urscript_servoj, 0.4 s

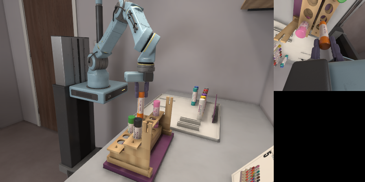R joints 20 42 -24 84 0 67 -17, 542 -330 191, 1 -1 -100, -76 -65 0, 25. Torso joints 590. Base. Camera 768 -894 382, -40 87 -28, 90 43 4
servoj([0.3525, 0.7415, -0.4102, 1.4655, 0.0073, 1.1659, -0.2951])
rq_move(167)
set_torso([0.590])
set_base([0.000, 0.000, 0.0000])

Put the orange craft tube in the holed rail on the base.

servoj([0.3786, 0.7697, -0.4088, 1.4210, 0.0061, 1.1876, -0.3037])
rq_move(255)
